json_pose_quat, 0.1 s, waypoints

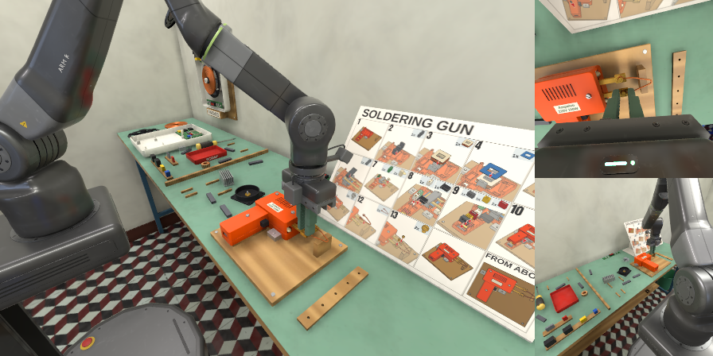R 481 -382 66, 0 0 -100, -11 -99 0, 14. Base. Camera 179 -667 402, 52 72 -47, 79 -61 -5
{"arm": {"position": [0.481, -0.382, 0.066], "rotation": [0.001, -0.998, 0.057, 0.000], "gripper": 0.014}, "base": [0.000, 0.000, 0.000]}

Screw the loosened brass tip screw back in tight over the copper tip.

{"arm": {"position": [0.481, -0.381, 0.065], "rotation": [0.000, -0.963, -0.271, 0.000]}}
